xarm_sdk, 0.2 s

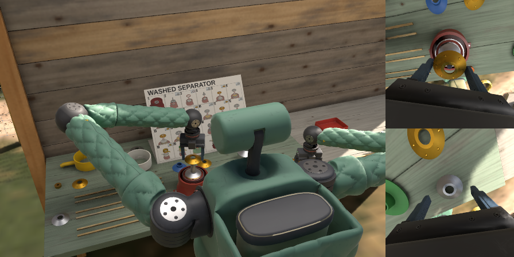R 490 -551 53, 0 1 -100, -30 -95 -1, 97. L 609 -1 189, 0 0 -100, -38 -92 0, 77. Base. Camera -657 407 1199, 80 -26 -54, -32 -95 -2
right.set_servo_cartesian([490.2, -551.4, 52.9, -179.7, -0.1, -17.4])
right.set_gripper_position(748)
left.set_servo_cartesian([609.1, -0.6, 189.0, -180.0, -0.1, -22.6])
left.set_gripper_position(594)
base.move(0.0, 0.0, 0.0)

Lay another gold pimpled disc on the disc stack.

right.set_servo_cartesian([490.3, -551.3, 52.9, -179.7, -0.1, -17.4])
left.set_servo_cartesian([608.7, 0.1, 173.1, -180.0, -0.1, -22.6])
left.set_gripper_position(513)
